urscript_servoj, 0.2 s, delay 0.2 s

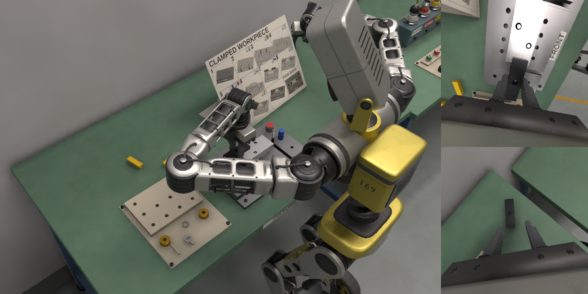R joints 97 56 -108 63 -104 63 54, 594 -511 95, 36 -31 -88, -65 -76 0, 45. L joints 94 48 -88 127 95 -93 -16, 338 152 123, 0 0 -100, -100 8 0, 28. Torso joints 408. Base. Camera -303 875 1185, 48 -48 -74, -71 -71 1
servoj([1.6991, 0.9715, -1.8890, 1.1036, -1.8115, 1.0912, 0.9499]) # right
rq_move(151) # right
servoj([1.6368, 0.8368, -1.5304, 2.2124, 1.6618, -1.6171, -0.2739]) # left
rq_move(190) # left
set_torso([0.408])
set_base([0.000, 0.000, 0.0000])

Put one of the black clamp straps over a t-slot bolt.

servoj([1.5258, 0.6893, -1.8491, 0.5835, -1.7310, 1.0045, 0.8773]) # right
servoj([1.6382, 0.8369, -1.5289, 2.2128, 1.6646, -1.6182, -0.2734]) # left
rq_move(255) # left
set_base([0.000, 0.000, 0.0002])
